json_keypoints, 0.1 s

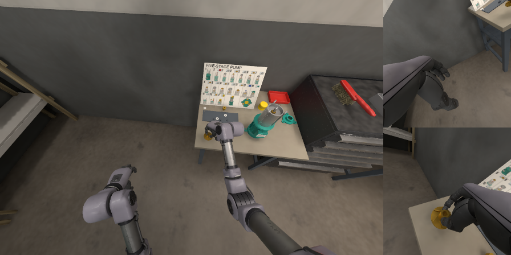R 567 -171 837, -7 16 -99, 92 39 0, 4, tips 13 33 123, 22 60 125, 5 44 63, -12 42 56, -28 40 52. L 346 262 915, -1 6 -100, -100 2 1, 59, tips 15 -10 125, 24 -84 126, 5 -84 125, -14 -85 122, -36 -84 109. Base. Camera 225 -9 1574, 48 -7 -87, -14 -99 0
{"right": {"points": [574.7, -189.9, 955.5, 555.4, -175.7, 837.3, 577.8, -166.1, 837.3], "thumb": [13.5, 32.8, 123.5], "index": [21.6, 60.0, 124.9], "middle": [5.0, 44.4, 63.0], "ring": [-11.7, 42.2, 56.2], "little": [-27.6, 39.6, 51.5]}, "left": {"points": [347.5, 255.6, 1034.4, 306.2, 263.0, 915.1, 385.7, 261.4, 914.0], "thumb": [15.2, -9.7, 124.7], "index": [23.9, -84.2, 125.8], "middle": [5.0, -84.1, 125.1], "ring": [-14.2, -84.9, 121.6], "little": [-35.9, -84.3, 109.4]}, "base": [0.0, 0.0, 0.000]}

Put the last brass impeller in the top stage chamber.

{"right": {"points": [577.3, -227.7, 990.5, 560.1, -212.5, 872.3, 578.6, -204.8, 872.3], "thumb": [18.8, 51.8, 116.5], "index": [20.6, 40.9, 116.9], "middle": [5.0, 44.6, 62.8], "ring": [-11.6, 42.4, 56.0], "little": [-27.3, 39.1, 51.7]}, "left": {"points": [347.8, 255.3, 1034.4, 306.4, 262.8, 915.2, 386.1, 261.2, 914.1], "thumb": [15.3, -9.4, 124.7], "index": [23.6, -84.4, 125.8], "middle": [5.0, -84.2, 125.1], "ring": [-14.4, -84.6, 121.6], "little": [-35.5, -84.4, 109.4]}}
